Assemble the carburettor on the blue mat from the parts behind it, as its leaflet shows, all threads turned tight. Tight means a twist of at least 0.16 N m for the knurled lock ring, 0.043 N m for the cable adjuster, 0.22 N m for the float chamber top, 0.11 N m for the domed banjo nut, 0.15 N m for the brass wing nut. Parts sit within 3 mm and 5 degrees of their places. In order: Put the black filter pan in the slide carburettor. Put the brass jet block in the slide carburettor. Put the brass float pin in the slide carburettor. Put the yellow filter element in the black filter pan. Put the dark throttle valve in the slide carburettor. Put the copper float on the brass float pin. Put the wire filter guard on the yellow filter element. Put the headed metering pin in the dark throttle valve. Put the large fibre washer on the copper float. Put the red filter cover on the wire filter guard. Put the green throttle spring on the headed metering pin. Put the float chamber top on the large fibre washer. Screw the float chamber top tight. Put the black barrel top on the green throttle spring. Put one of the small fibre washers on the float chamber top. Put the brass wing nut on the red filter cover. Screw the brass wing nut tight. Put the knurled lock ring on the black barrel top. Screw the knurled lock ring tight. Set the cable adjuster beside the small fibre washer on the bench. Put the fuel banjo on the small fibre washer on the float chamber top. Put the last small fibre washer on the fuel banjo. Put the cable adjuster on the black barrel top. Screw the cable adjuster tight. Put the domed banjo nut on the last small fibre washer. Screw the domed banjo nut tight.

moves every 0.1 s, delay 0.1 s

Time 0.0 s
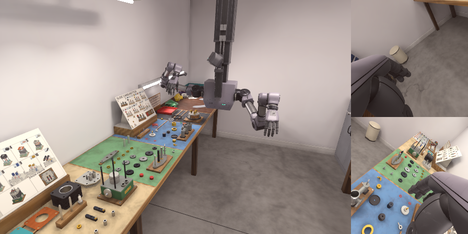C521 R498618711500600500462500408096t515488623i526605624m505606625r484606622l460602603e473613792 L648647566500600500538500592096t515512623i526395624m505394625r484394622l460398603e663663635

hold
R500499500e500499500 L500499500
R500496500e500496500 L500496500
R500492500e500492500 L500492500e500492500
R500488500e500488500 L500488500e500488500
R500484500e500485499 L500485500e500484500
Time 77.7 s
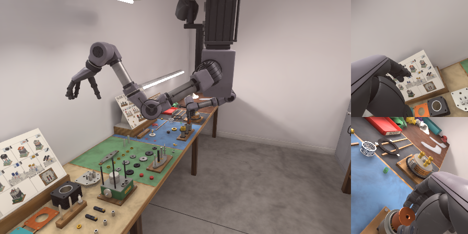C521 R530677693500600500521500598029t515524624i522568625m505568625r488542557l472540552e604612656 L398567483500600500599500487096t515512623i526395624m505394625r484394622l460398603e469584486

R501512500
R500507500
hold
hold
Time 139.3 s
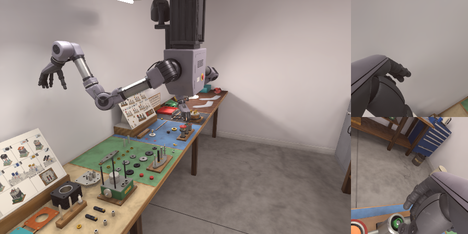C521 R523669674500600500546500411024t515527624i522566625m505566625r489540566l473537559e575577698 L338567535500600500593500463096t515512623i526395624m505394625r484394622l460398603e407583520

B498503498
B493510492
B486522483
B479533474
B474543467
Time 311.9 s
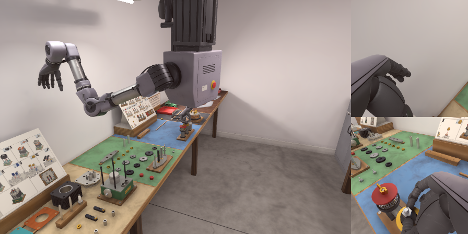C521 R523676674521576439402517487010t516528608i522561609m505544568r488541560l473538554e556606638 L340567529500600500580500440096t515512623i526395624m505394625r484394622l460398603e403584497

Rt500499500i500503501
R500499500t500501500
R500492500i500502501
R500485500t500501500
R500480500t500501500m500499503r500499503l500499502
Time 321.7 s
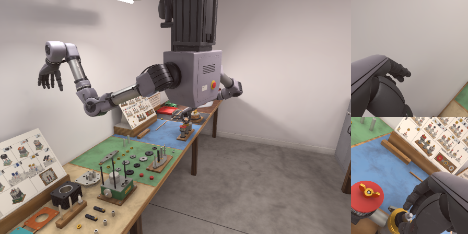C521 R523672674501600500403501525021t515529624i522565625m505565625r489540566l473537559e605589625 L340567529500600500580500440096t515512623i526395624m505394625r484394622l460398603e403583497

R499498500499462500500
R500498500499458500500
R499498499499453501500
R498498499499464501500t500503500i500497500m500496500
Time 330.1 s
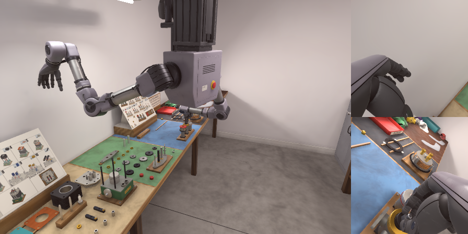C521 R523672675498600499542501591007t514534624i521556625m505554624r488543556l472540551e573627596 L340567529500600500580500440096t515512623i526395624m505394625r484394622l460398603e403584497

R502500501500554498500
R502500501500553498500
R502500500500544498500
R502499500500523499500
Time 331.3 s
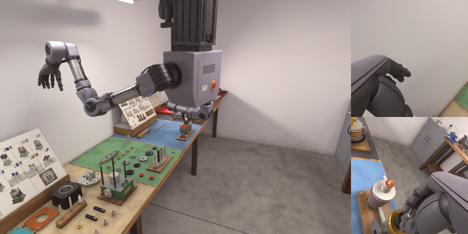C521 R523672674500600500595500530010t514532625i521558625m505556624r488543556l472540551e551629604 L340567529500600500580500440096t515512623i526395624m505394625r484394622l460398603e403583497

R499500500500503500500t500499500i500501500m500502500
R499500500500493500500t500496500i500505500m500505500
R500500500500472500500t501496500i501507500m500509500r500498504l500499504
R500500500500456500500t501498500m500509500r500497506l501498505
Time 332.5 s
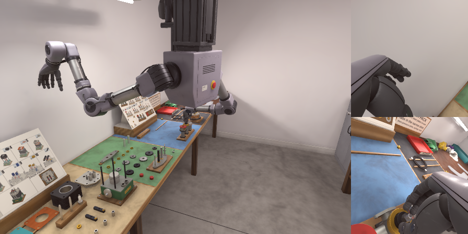C521 R523672674501600500461500592021t515529624i522565625m505565625r489540566l473538559e598611604 L340567529500600500580500440096t515512623i526395624m505394625r484394622l460398603e403583497

R500500499499449501500
R500500500499451501500
R500499501499457502500
R500499500499462501500
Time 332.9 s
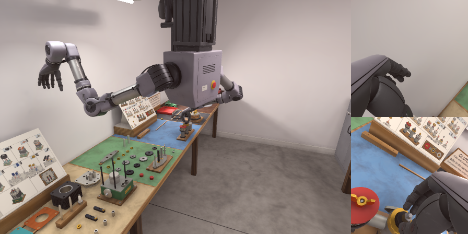C521 R523672674501600500411501545021t515529624i522565625m505565625r489540566l473538559e606593620 L340567529500600500580500440096t515512623i526395624m505394625r484394622l460398603e403583497

R501499500500463500500
R501499500500463500500
R500499500499461500500
R499499500499457500500
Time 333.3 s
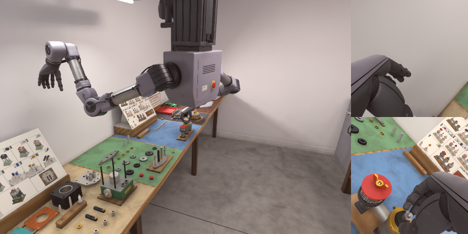C521 R523672674501600501400501492021t515529624i522565625m505565625r489540566l473538559e601588630 L340567529500600500580500440096t515512623i526395624m505394625r484394622l460398603e403583497

R498499499499454501500t500501500m500498500
R499498499498469501500t500505500i500496500m500495500
Rm500495500
R501500500499500499500t500504500i500496500m500495500
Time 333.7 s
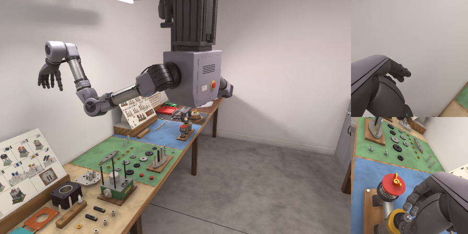C521 R523672674500600500413500450014t515532624i522562625m505561625r489540566l473538559e592596631 L340567529500600500580500440096t515512623i526395624m505394625r484394622l460398603e403583497

R499500500500503500500t500504500i500496500m500495500
R499500499500504500500t500502500i500496500m500495500
R499500499500504500500t501500500i500495500m500494500
R498500499500504500500i500495500m500499499
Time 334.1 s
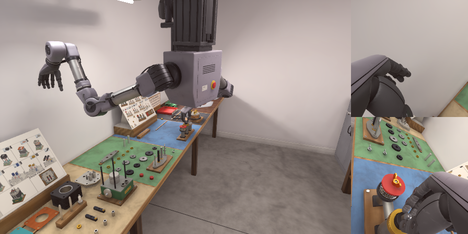C521 R523672674500600500411500455010t515532625i521558625m505556626r489540566l473538559e593595631 L340567529500600500580500440096t515512623i526395624m505394625r484394622l460398603e403583497

R498500499500506500500t501503499i500499500m500498499
R499501500500521500500t501510497i500499499m500497498
R499501502500538499500t501515496i500498498m500495498r500500497l500500497
R500501501500544500500t501512497
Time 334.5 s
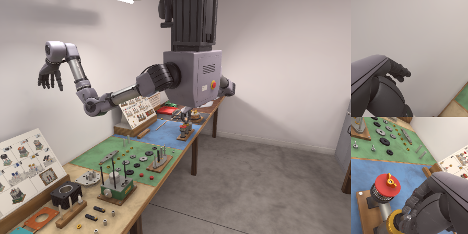C521 R522672674502600500401502484007t515533624i521558625m505554625r489540565l473538559e599590630 L340567529500600500580500440096t515512623i526395624m505394625r484394622l460398603e403583497

R499500501501542501500t501511497i500495498m500496498r500500497
R498500501501540501500t501512496i499494498m500496498r500500497l500500498
R498500501501540501500t501514496i499492498m500495498l500500498
R498500501501541501500t502515496r500500497l500500498
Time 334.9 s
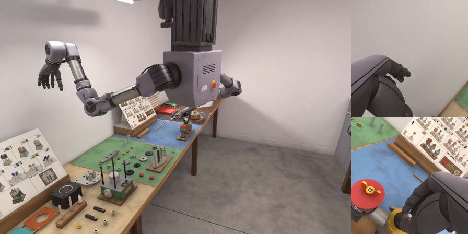C521 R522672674501600499410501543007t514534624i521557625m505553625r489540561l473538555e605592621 L340567529500600500580500440096t515512623i526395624m505394625r484394622l460398603e403583497

R499500502501544501500t502516495r500501497l500501498
R499500502501550500500t503516495l500501498
R500500503501553500500r500501498l500501498
R500500503501556500500
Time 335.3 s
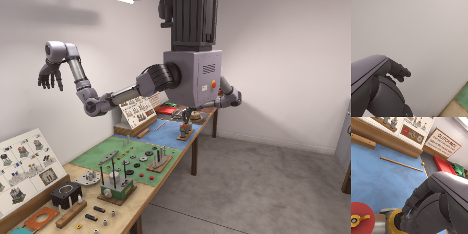C521 R522672675500600499459501591006t514533625i521556625m505553625r488541558l473539553e599610605 L340567529500600500580500440096t515512623i526395624m505394625r484394622l460398603e403584497

R501500503501556499500r500501498l500501498
R501500502501556499500
R502500502500556499500
R502500502500555499500
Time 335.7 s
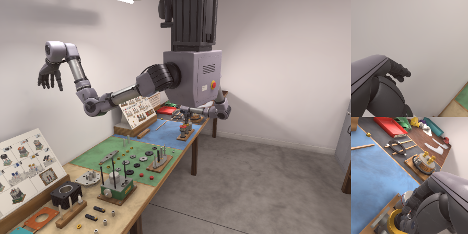C521 R523672675498600500537501593006t514533625i521556625m505553625r488542556l472540551e575626596 L340567529500600500580500440096t515512623i526395624m505394625r484394622l460398603e403584497

R502500501500556498500
R502500500500556498500
R502500500500547498500
R501500500499525498500
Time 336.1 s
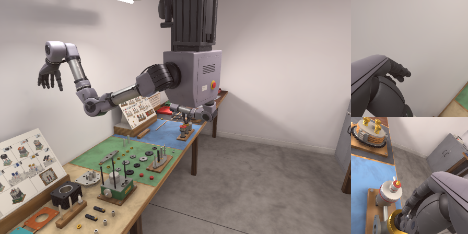C521 R523672675499600501591501540006t513533625i521556625m505553625r488542556l472540551e554629602 L340567529500600500580500440096t515512623i526395624m505394625r484394622l460398603e403584497

R501500501499508499500
hold
hold
R501500500500501499500t503510498i500496499m500498499r500501500
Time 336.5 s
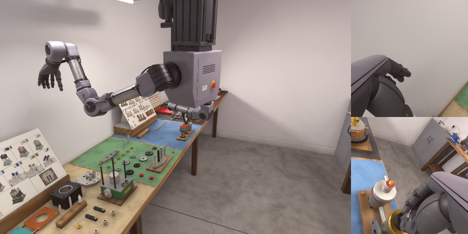C521 R523672675499600500594501534006t513533625i521556625m505553625r488542556l472540551e553629603 L340567529500600500580500440096t515512623i526395624m505394625r484394622l460398603e403584497

R500500500500503499500t500502500i500499500m500499500r500501500
R499500500500504500500t500499500i500501500m500501500r500499500
R499500500500504500500r500499500
R499500500499503500500t500499500i500501500m500501500
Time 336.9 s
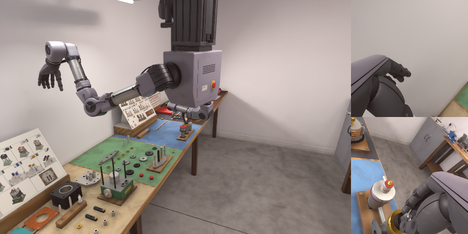C521 R523672674500600501596500529009t513531625i521558626m505554625r488542556l472540551e551628604 L340567529500600500580500440096t515512623i526395624m505394625r484394622l460398603e403583497

R499500500499499500500i500501500m500501500
R499500500500480500500t500496500i500504500m500505500
R499501500500458500500t501495499i501507499m500511499r500499504l500499503
R500501499500447500500t501497499m500512499r500499505l501498505
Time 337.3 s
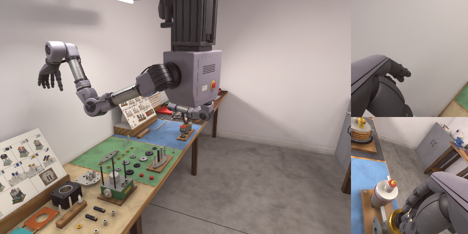C521 R523672674500600499583501555017t513528625i522561625m505560625r488541557l472539551e557629600 L340567529500600500580500440096t515512623i526395624m505394625r484394622l460398603e403583497

R500500500501444500500t501500500m500508500r500499505l501498506
R500500500501444500500m500501501r500499506l500499505
R500500500500445501500t501501500i500500501
R500499499500445501500t501501500r500500504l500500502
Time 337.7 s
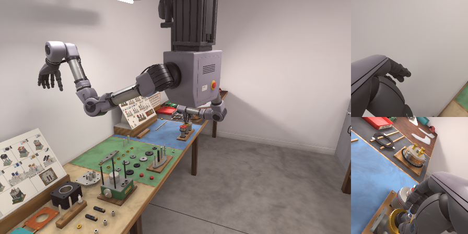C521 R523672675501600500516500599023t514528625i522565625m505566625r489540564l473537558e581624596 L340567529500600500580500440096t515512623i526395624m505394625r484394622l460398603e403583497

R500499499500446501500m500499500
R499500499499446501500l500500501
R500500500499446501500
R500499499499450501500
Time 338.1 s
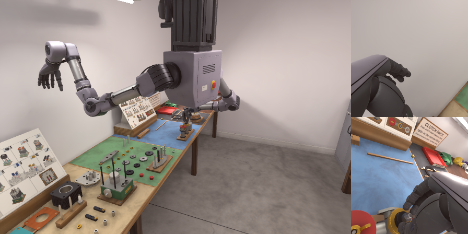C521 R522672674501600500440501580021t515529625i522565626m505565625r489540566l473537559e602605609 L340567529500600500580500440096t515512623i526395624m505394625r484394622l460398603e403583497

R500499500499455501500
R501500500499458501500
R501500501499461501500
R501499501500461500500
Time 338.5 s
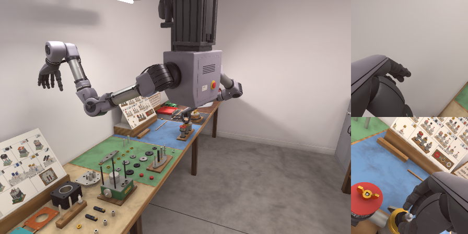C521 R523672674501600500404501529021t515529625i522565626m505565625r489540566l473537559e605589624 L340567529500600500580500440096t515512623i526395624m505394625r484394622l460398603e403583497

R500499501500460500500
R500499500499457500500
R499498499498454501500
R499498499498449501500
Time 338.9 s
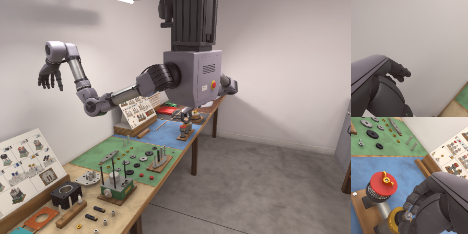C521 R523672674501600501405501468021t515529625i522565626m505565625r489540566l473537559e596592631 L340567529500600500580500440096t515512623i526395624m505394625r484394622l460398603e403584497

R499499499498451500500t500503500i500497500m500498500
R499499499499472500500t500505500i499494500m500495500
R500499499499492499500t500505500i499494500
R502500500499501499500t500501500i499493500m500495500
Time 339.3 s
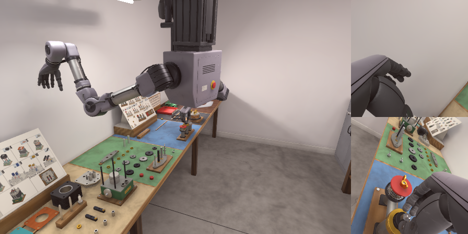C521 R523672674500600500429500430013t515532625i522560626m505561625r489540566l473537559e584601632 L340567529500600500580500440096t515512623i526395624m505394625r484394622l460398603e403583497

R500500500499504499500t500499500i499493500m500495500
R499500499500504500500i500496499m500495500
R499500498500504500500i500499499m500495500
R499500499500504500500m500495500
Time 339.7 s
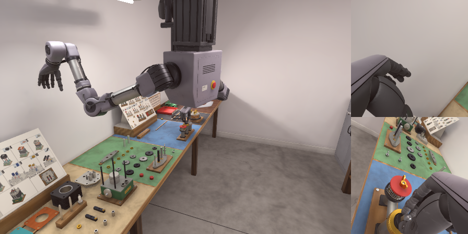C521 R523672673500600500425500434010t515530625i521555626m505556626r489540566l473537559e586600632 L340567529500600500580500440096t515512623i526395624m505394625r484394622l460398603e403584497

R498500499500508500500t500505498i500497499m500499499
R498501500500525500500t501512497i499494499m500498498r500500498l500500499
R499501501500542500500t501517495i499492498m500496497r500500497l500500497
R500500502500547500500t502517495m500495497
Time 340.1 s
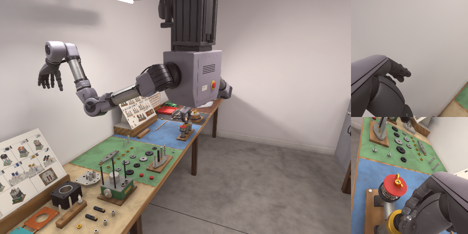C521 R522672674501600500407501463007t515532624i521555626m505555625r489540564l473537558e595594631 L340567529500600500580500440096t515512623i526395624m505394625r484394622l460398603e403583497

R499500502500544500500i499491496m500494497r500500497
R499500501501542500500r500500497l500500498
R499500501501539501500l500500498
R499500501501539502500r500500497l500500498
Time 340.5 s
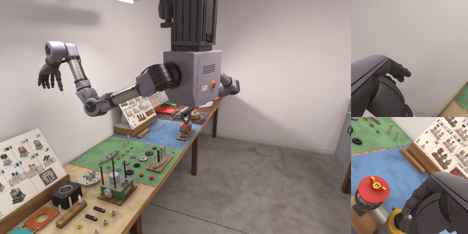C521 R522672674501600500403501524007t515533624i521554625m505554625r489540561l473537555e604589625 L340567529500600500580500440096t515512623i526395624m505394625r484394622l460398603e403583497

R499500502500542501500l500501498
R499500502500544500500
R500500502501547500500r500501498l500501498
R501500502501552500500
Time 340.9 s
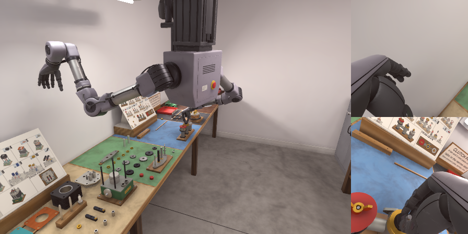C521 R522672674500600499437501577007t515533624i521554625m505554625r488541558l473538553e603603610 L340567529500600500580500440096t515512623i526395624m505394625r484394622l460398603e403584497

R501500503501553500500
R501500503500552499500m500495498r500501498l500501499
R502500502500553499500
R502500501500554499500
